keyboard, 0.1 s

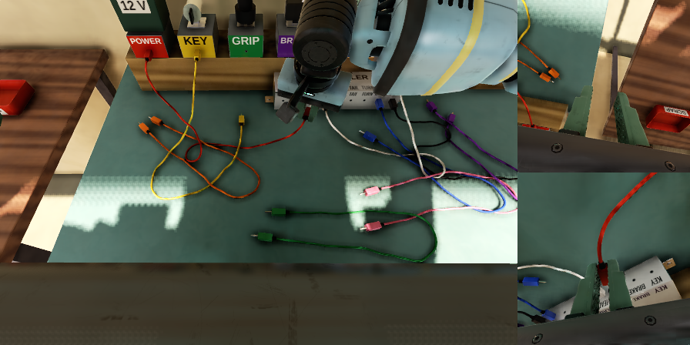R 100 375 355, 8 97 25, -93 -1 36, 11. L -402 261 240, 0 95 31, -100 0 1, 27. Base. Head 0 60. Camera 461, 0 87 50, 100 0 0

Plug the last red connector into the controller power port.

R> d7 f5 w2 q4 x11
